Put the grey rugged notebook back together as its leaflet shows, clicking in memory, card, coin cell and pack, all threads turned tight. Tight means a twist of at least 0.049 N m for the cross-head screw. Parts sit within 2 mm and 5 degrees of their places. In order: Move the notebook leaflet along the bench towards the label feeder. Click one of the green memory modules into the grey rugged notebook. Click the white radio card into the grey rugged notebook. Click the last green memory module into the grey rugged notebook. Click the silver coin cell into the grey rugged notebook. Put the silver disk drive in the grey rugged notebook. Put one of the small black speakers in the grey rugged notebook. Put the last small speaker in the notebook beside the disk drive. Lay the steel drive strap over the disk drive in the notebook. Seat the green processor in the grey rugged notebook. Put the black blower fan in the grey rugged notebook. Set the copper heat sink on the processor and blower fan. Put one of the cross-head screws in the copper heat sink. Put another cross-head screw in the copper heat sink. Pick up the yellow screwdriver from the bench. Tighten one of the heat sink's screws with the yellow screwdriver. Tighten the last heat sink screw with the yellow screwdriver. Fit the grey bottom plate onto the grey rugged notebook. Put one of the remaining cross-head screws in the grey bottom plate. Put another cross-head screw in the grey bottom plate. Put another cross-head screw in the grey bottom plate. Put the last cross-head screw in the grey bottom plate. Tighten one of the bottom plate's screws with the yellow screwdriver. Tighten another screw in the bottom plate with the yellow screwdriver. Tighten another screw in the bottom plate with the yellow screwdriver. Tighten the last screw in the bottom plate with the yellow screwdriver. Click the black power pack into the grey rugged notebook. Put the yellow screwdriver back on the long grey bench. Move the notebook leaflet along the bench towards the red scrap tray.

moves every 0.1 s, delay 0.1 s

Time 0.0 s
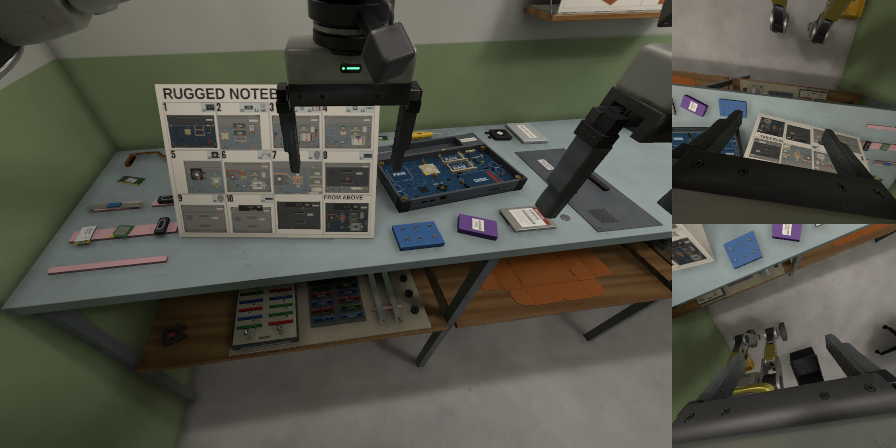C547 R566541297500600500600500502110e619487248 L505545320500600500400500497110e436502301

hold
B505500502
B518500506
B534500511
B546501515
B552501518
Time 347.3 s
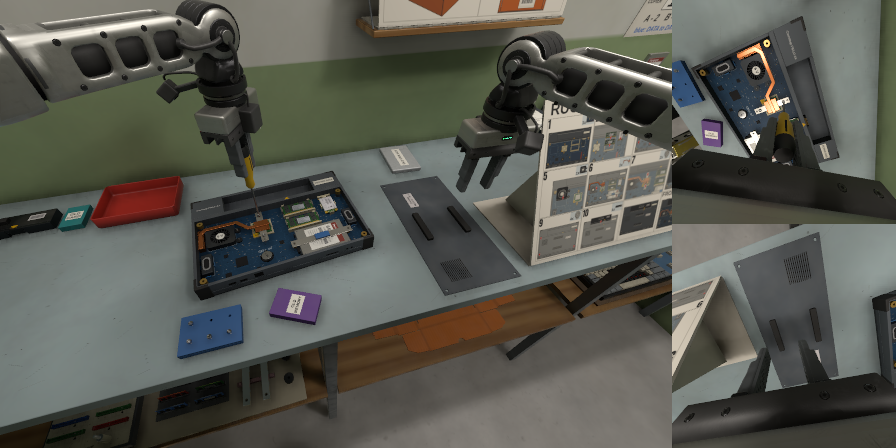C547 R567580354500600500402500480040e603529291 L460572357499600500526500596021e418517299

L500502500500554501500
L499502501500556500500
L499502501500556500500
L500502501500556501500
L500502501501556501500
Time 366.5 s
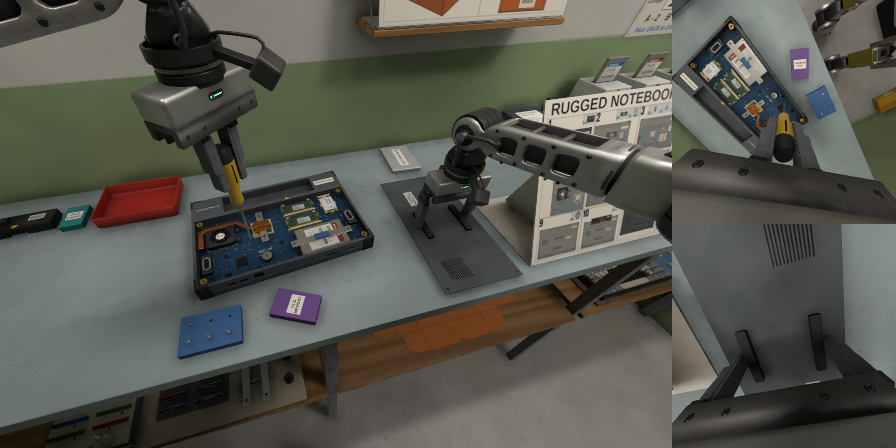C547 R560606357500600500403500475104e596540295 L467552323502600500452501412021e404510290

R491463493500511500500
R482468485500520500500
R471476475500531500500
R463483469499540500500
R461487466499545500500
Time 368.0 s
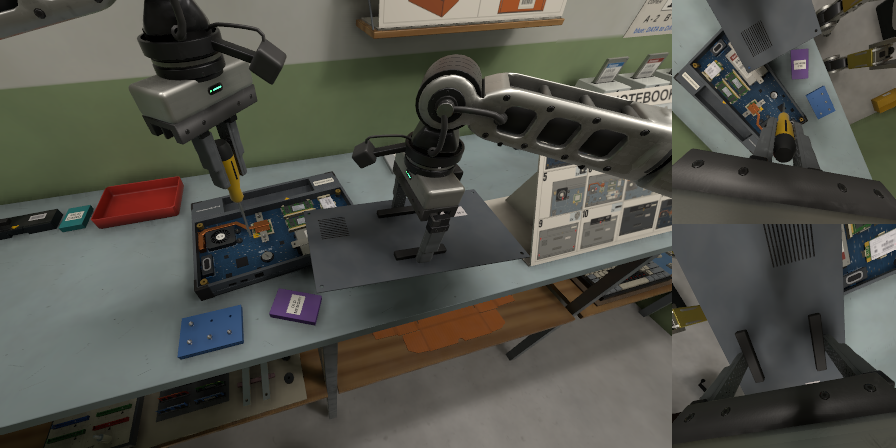C547 R532580325500600500483500598104e597533295 L467551323502600500453501412021e404510290

hold
B500500501
B500500507
B500500517
B500500530
L498500500 B500500542
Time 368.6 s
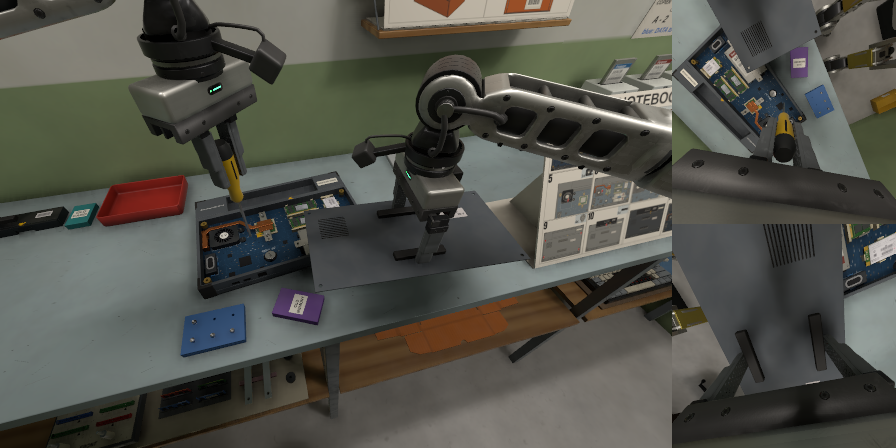C547 R531580325500600500483500599104e597533295 L467551323502600500453500412021e404510290

R499499500 B500500553
L499500499 B500500561
R499500500 B500500568
R499500500 B500500573
L499499500 B500500577
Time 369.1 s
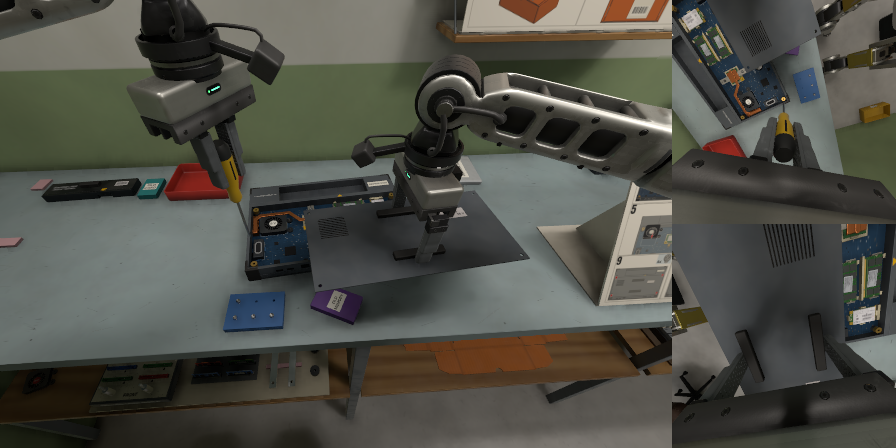C547 R531580325500600500483500599104e597533295 L467551323502600500453501412021e403510289

R499499500500499500500 B500500578
R500499500 B500500576
B500500572
B500500567
B500500560
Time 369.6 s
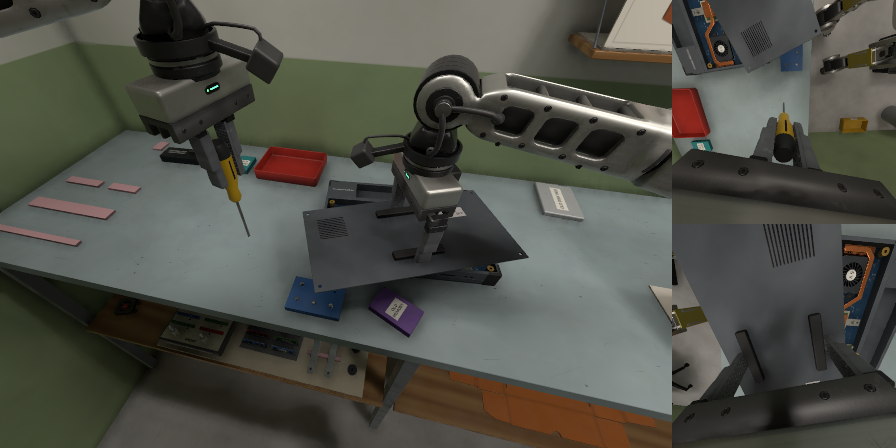C547 R531580325500600500482500598104e597533296 L467551323502600500453501412021e403510289

L501500500 B500500551
B500500540
B500500528
R501500500 B500500515
R502500500500501500500 L501500500
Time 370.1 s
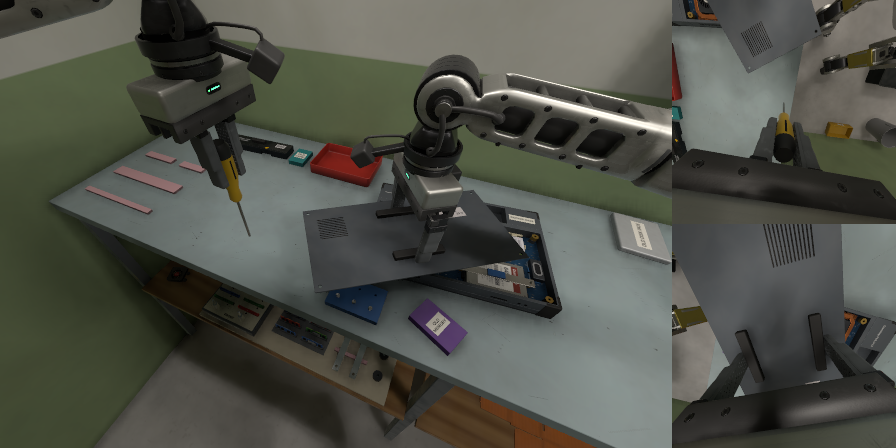C547 R531580325500600500482500598104e597533296 L467551323502600500453501412021e404510290

hold
hold
hold
hold
R506502499500504500500
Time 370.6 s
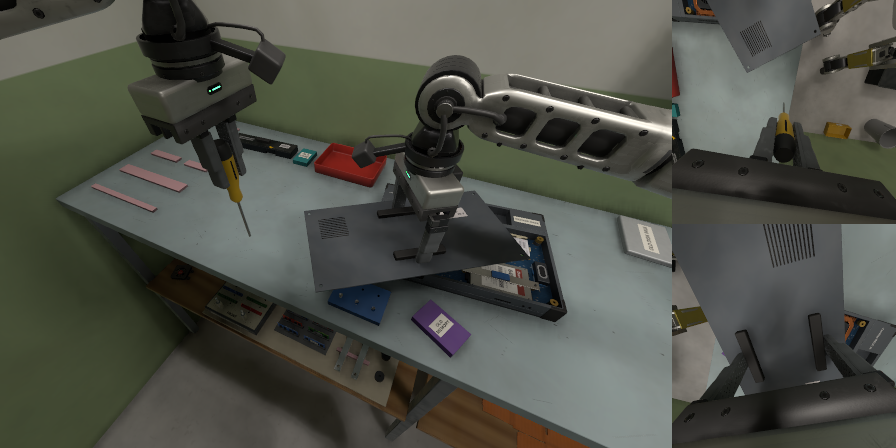C547 R532580325500600500483500599104e597533295 L467551323502600500453500412021e404510290

R514506497500508500500
R526512495500515500500
R536518494500521500500
R542521493500524500500
R541522492500524500500
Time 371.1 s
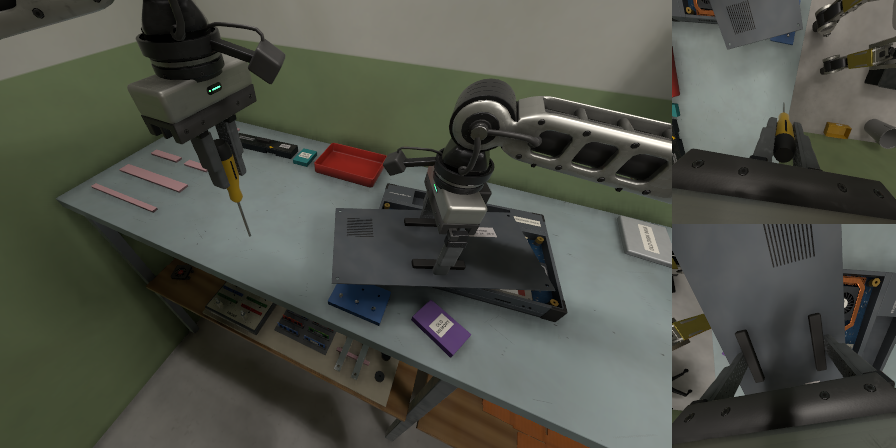C547 R544586323500600500509500600104e605535289 L467551323502600500453501412021e404510290

R531520494500518500500
R519517496500511500500
R508511498500505500500
R503506499
R500502500
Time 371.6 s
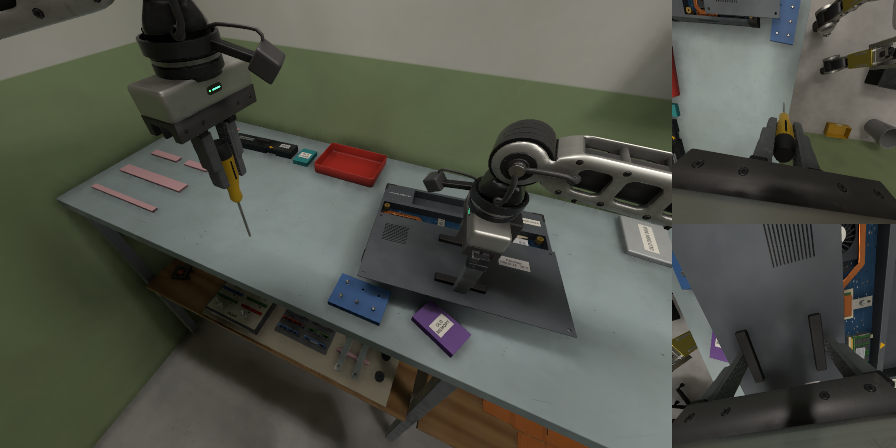C547 R556595320500600500532500595104e615538278 L467551323502600500453501412021e404510290

hold
hold
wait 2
R502500504
R504500510500500499500
R507499518501501498500
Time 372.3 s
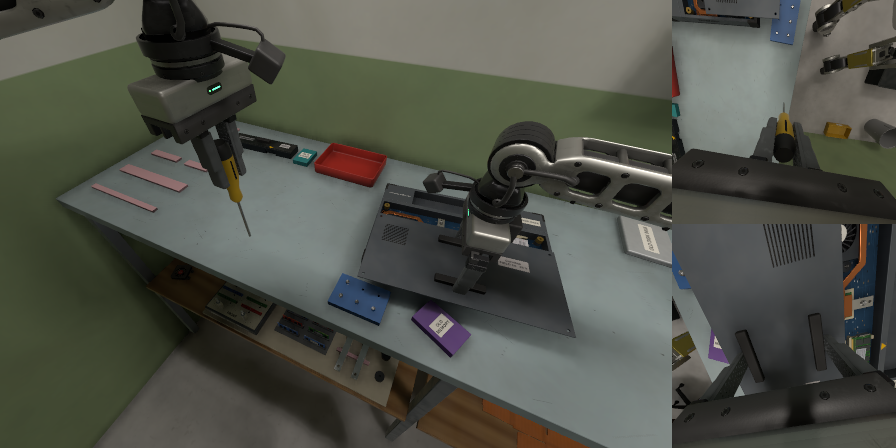C547 R556596321500600500532500595104e615538278 L467551323502600500453501412021e404510290

R510499523502500498500
R511501525502500498500
R510503524502500499500
R507504517502500499500
R504504509
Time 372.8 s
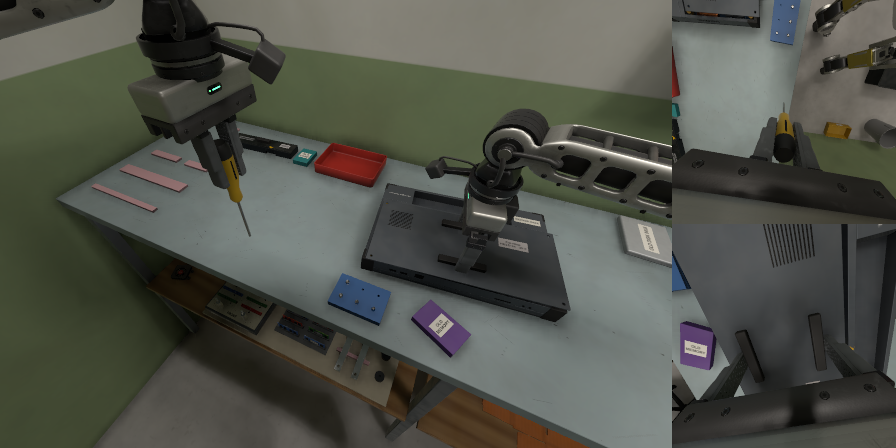C547 R561596331503600502532497595104e612538282 L467551323502600500453501412021e404510290

R501504503
R500503501
R500502500
R500502500
R499502501
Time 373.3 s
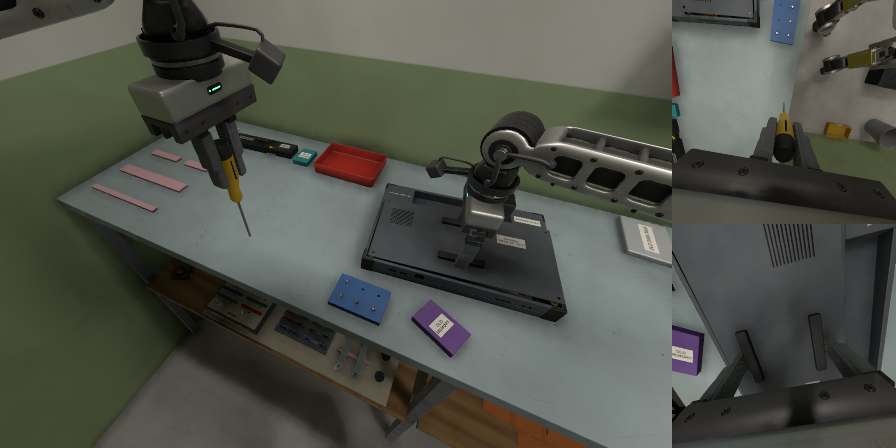C547 R562598335503600503532496595104e611539282 L467551323502600500453501412021e404510290

R497501501
R497501500501500500500
R499503500501500501500
R499503498
R499502496
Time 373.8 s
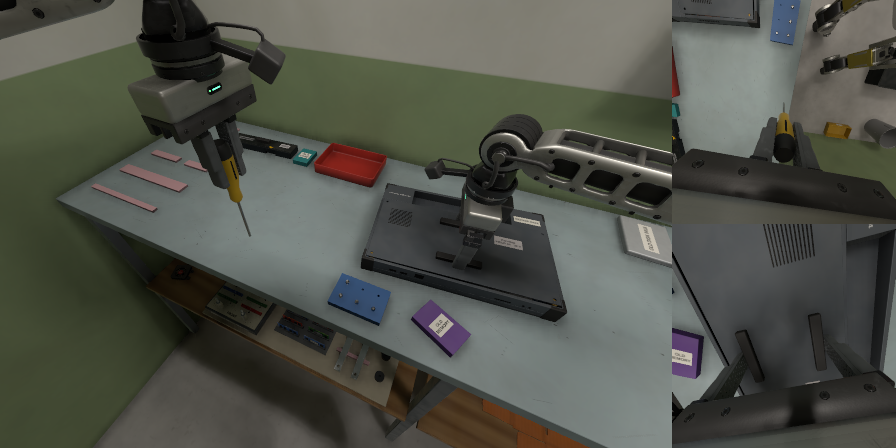C547 R561599335502600504532496595104e611540282 L467551323502600500453501412021e404510290

R499502497500500500500
R500503499498500501500
R500504499
R500503499498500501500
R500503500
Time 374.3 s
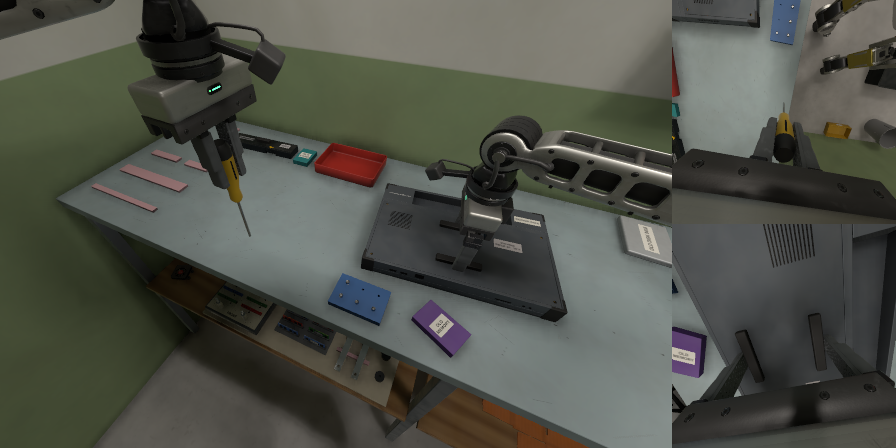C547 R561600334501600501533499595104e611540282 L467551323502600500453501412021e404510290

R501502500
hold
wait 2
R501502500500500500510
hold
hold
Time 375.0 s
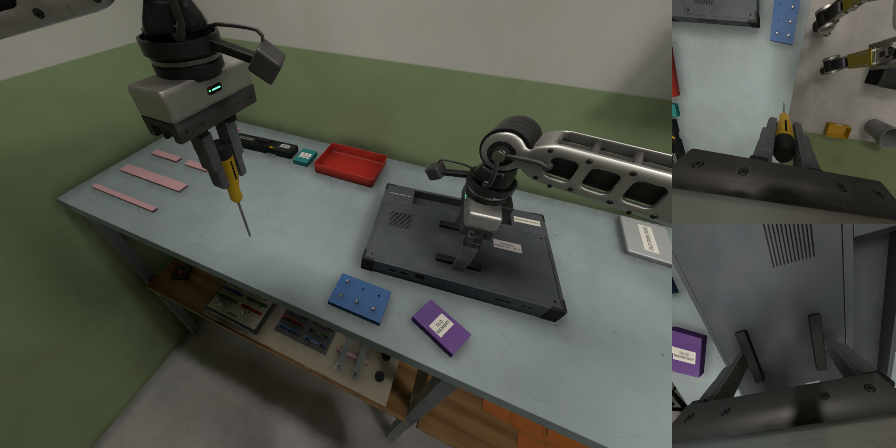C546 R561600334500600500533500595105e611540282 L467551323502600500453501412021e404510290

hold
R500499500
R500494500500499500500
R495486496500496500500
R486481490500491500500e500489503
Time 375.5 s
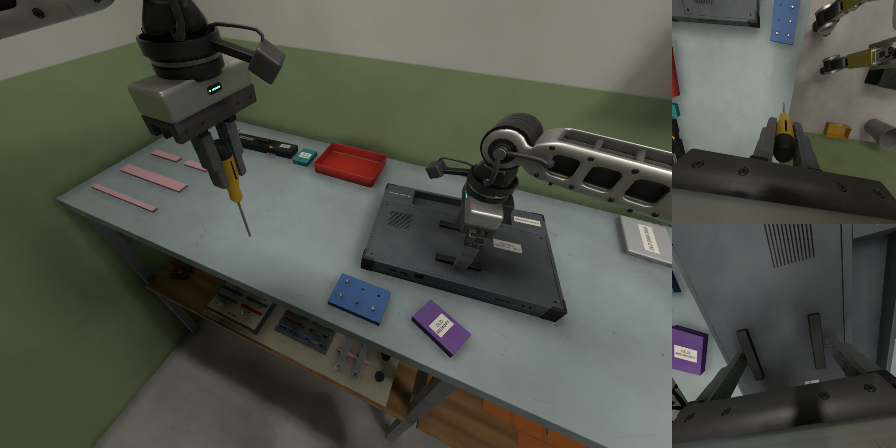C547 R561599334500600500531500595110e611540282 L467551323502600500453500412021e404510290

R472483481500483500460e496493506
R459489471500475500460e491498510
R449496464500469500460
R445499461500466500460
R445500461500465500460
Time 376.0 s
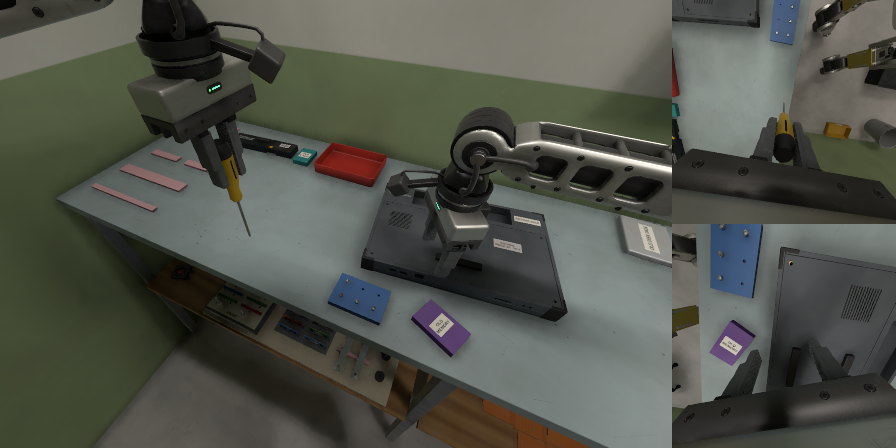C547 R541592320500600500490500599053e607537287 L467551323502600500453500412021e404510290

R448502462499467500482
R456505468499473500500
R469510478500481501500
R483514487500489501500
R493516495
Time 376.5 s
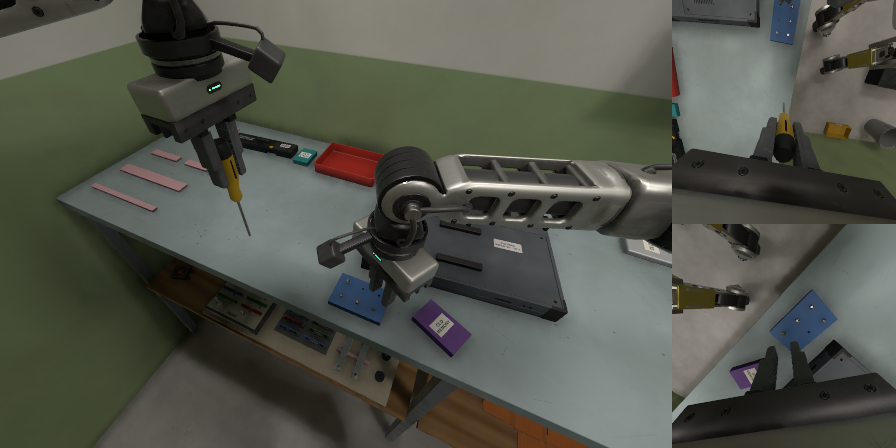C547 R520594305500600500445500584019e591541297 L467551323502600500453501412021e404510290

R498515499500499500500
R500511500
R500506500
hold
hold
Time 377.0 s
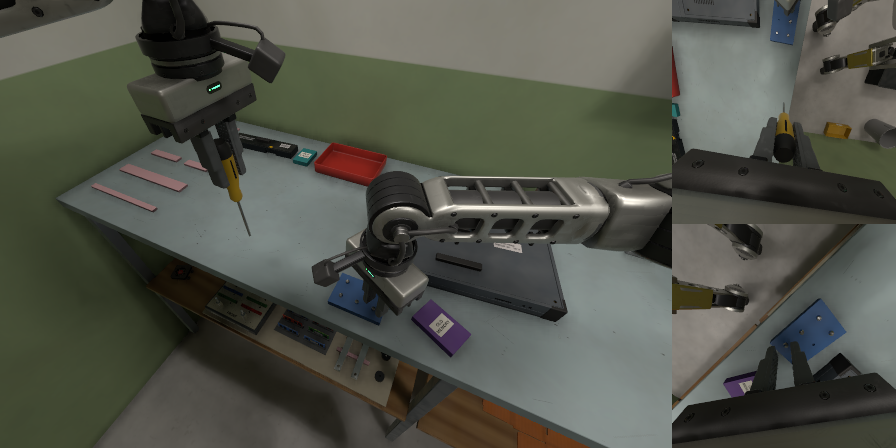C547 R518601303500600500442500581019e590545297 L467551323502600500453501412021e404510290

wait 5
R501500501
hold
hold
hold
R500500502
R500502503500501500500
R499504502
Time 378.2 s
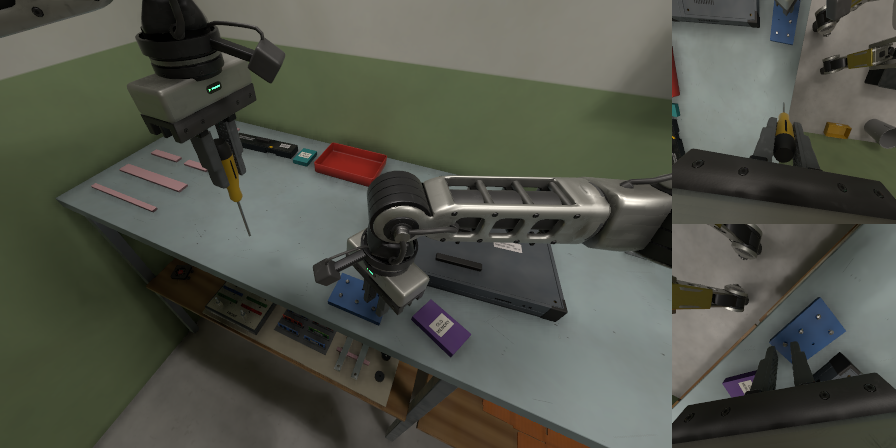C547 R518601304500600500442500582019e590545297 L467551323502600500453501412021e404510290

R500506501
R500508500
R500509500
R500507500
R500504500
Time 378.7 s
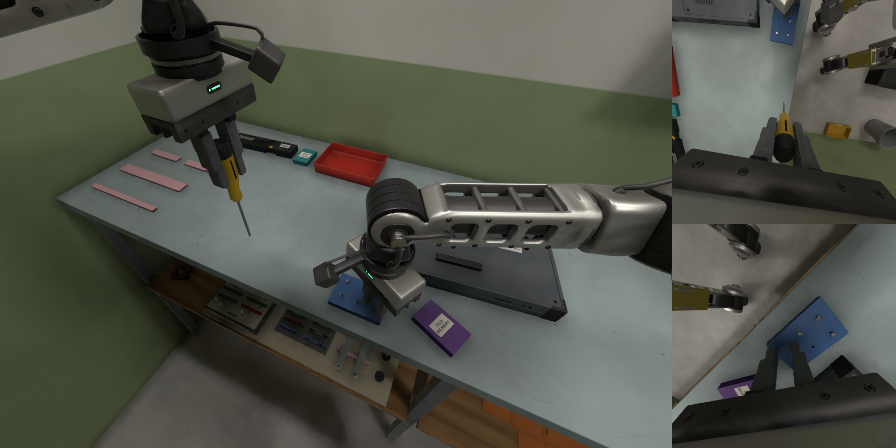C547 R518604305500600500443500582019e589547297 L467551323502600500453501412021e404510290

hold
hold
R500500500500500500481
hold
hold
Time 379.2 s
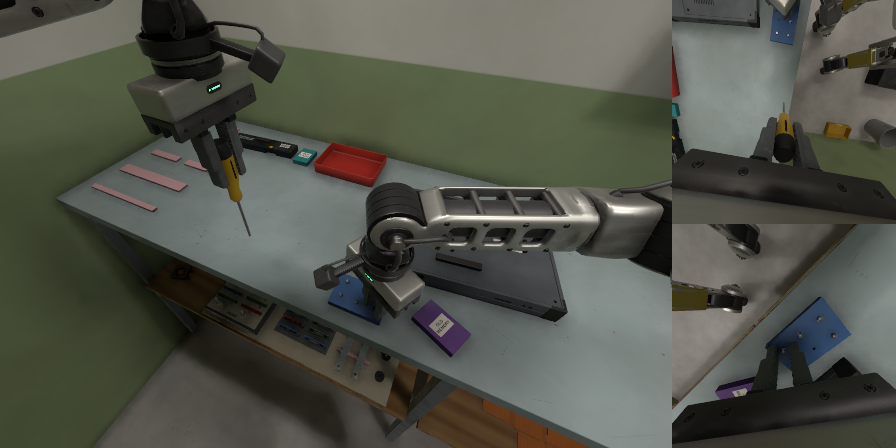C547 R518606305500600500443500582018e590547296 L467551323502600500453501412021e404510290

hold
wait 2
R500495500
R500488500
R502478500500501500500e502486503
R506471500499502500500
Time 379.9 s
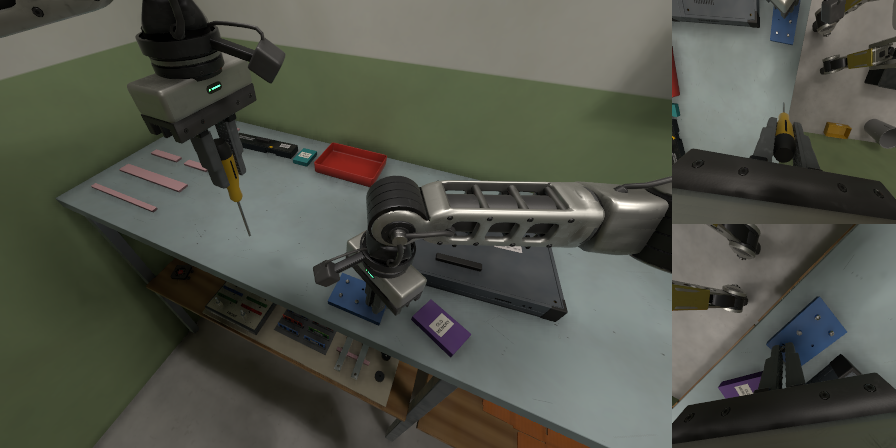C547 R518602305500600500443500582006e590546297 L467551323502600500453501412021e404510290

R517472500499506500500
R530478500500511500500
R547487500500517500500
R559495500500521500500
R565499500499523500500
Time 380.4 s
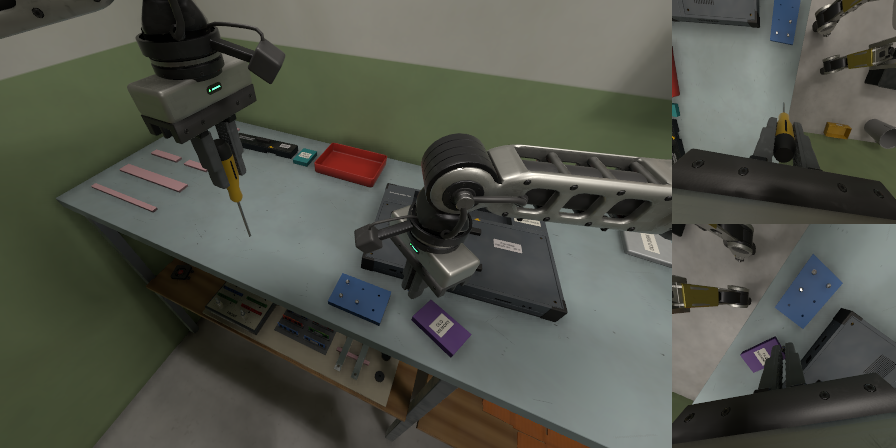C547 R534591305500600500461500592006e602539291 L467551323502600500453501412021e404510290

R566500500499524499500
R566500501500524499500
R566500500500524499500
R566500500500524499500
R564501501500523500500
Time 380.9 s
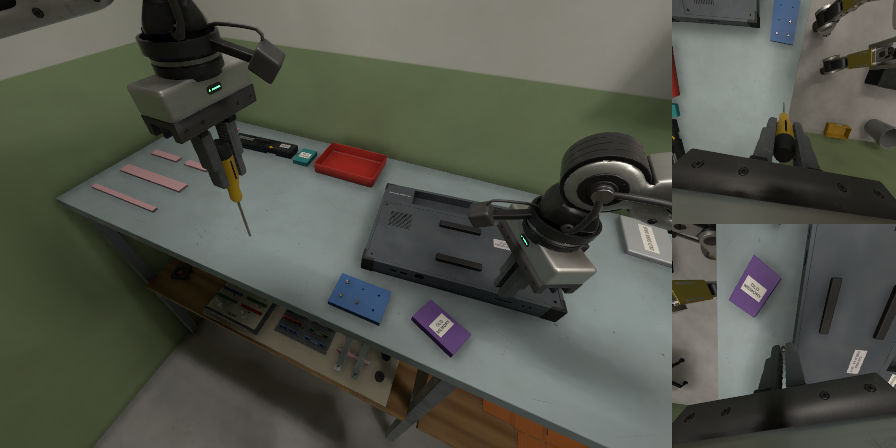C547 R570591305500600500505500600006e625533263 L467551323502600500453501412021e404510290

R555504501500519500500
R542507500500515499500
R526511500500509499500
R512513500500504500500
R504511500
